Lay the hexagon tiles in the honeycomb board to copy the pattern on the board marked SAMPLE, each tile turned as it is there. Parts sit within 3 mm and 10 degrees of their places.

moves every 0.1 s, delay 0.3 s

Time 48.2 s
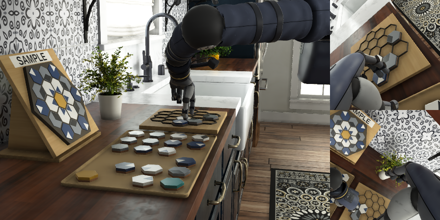C512 R525491588500600500404500528096t515488623i521606624m504606625r487607622l472604602e575453657 L519576585500600500481501402055t515488624i524418625m507418625r490459565l478460558e523508488

L485506455500497500500e521502468
L486507460499497500500e518502475
L489506471
L494505483
L497503493
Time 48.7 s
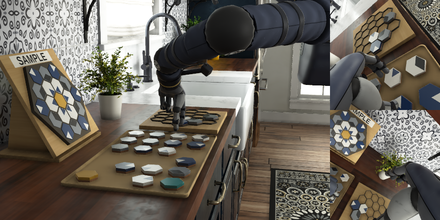C512 R525490588500600500404500528096t515488623i521606624m504606625r487607622l472604602e575454657 L510578558499600500487500401055t515488624i524418625m507418625r490459566l478461560e535509465

L499501498
hold
hold
L500509500
L499518500500501500500
L499520500
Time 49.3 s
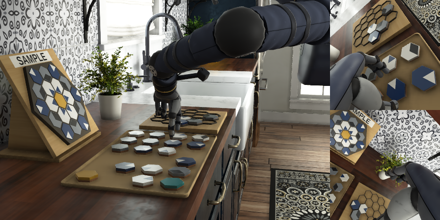C512 R525490588500600500404500528096t515488623i521606624m504606625r487607622l472604602e575454657 L508580553500600500488500401055t515488624i524418625m507418625r490459566l478461560e538509463

L499516500t500496500i500504500m500504500
L500510500t500495500i500505500m500505500
L501505500t500495500i500505500m500505500
Lt500496500i500505500m500505500
Lt500496500i500505500m500505500
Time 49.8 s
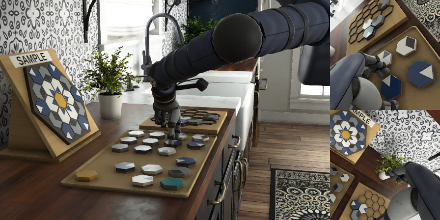C512 R525490588500600500404500528096t515488623i521606624m504606625r487607622l472604602e575454657 L507587553500600500487500401053t515487624i524419625m507419625r490459566l478461560e537513464

Lt500500499i499500500m500501500
L499499500t500495499i499501499m500502499l501500499
L500493500t501490499i499503500m500503499r500500497l501500497
L500486501t501488498i500505499m500505498
L500481506500499500500t501489499r500500497l501500497e498490501
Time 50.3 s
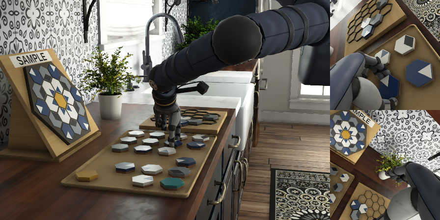C512 R525490588500600500404500528096t515488623i521606624m504606625r487607622l472604602e575454657 L508589553500600500487500401044t515483624i524425626m507425626r490459566l478461560e537513464

L499480514500496500500t500489498i500507499m499507498r500500497l501499498e494489506
L499483528500492500500l501499498e488492515
L498489539500489500500r500500497l500500498e483494523
L498494548500487500500m500506499l500500498e478493533
L498498551500485500500r500499497l500500498e477494539
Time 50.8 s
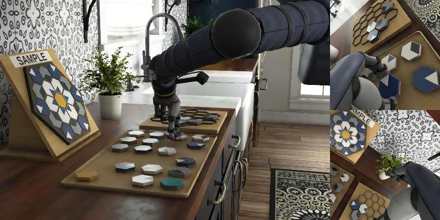C512 R525490588500600500404500528096t515488623i521606624m504606625r487607622l472604602e575454657 L507582556500600500489500401042t515482624i524425625m506425625r490460562l479461556e536510465

L497499552501485500500e479495541
L497499552501485500500r500499498l500499498
L498500552500484501500
L498500552500484501500
L498499552501485501500r499499499l500499499
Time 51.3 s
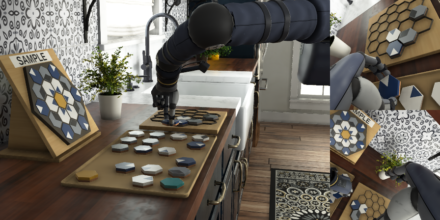C512 R525490588500600500404500528096t515488623i521606624m504606625r487607622l472604602e575454657 L506579583501600500516500401042t515482624i524426625m506425625r490459558l479460552e523506487

L497499552501485501500e493506550
L497500552500484500500e496505554
L497500551500484500500
L498501551500484501500
L498502551500485501500
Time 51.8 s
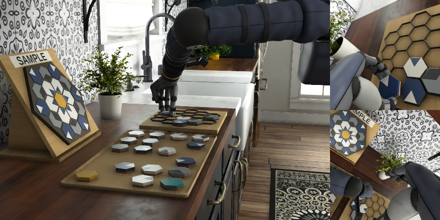C512 R525490588500600500404500528096t515488623i521606624m504606625r487607622l472604602e575454657 L504578608500600500541500409042t515482624i524426625m506425625r490458556l478458551e518509508

L498503549500486501500
L498504544500487500500
L498504532500490500500
L499504519500493501500e511512521
L499502507
